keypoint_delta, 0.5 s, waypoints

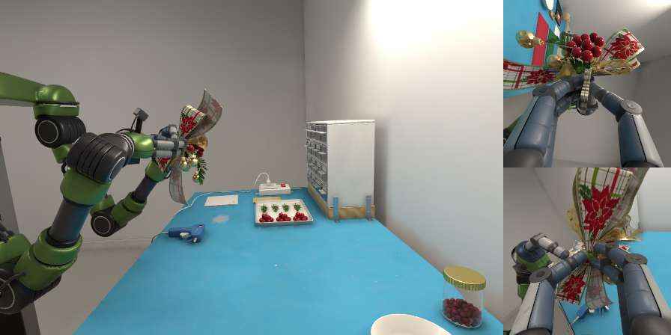R -198 46 713, 61 8 79, 73 31 -60, 3, tips 0 -9 142, 12 16 147, -12 7 144. L -217 49 760, 39 3 -92, 9 -100 1, 1, tips 0 8 144, 12 -9 146, -12 -10 146. Camera 364, -1 17 99, 100 6 0

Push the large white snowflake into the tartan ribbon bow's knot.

R501499502503505497496502502t500517491i500478491m500488495 L499500500502504500503495500t500470480i500525486m500526486
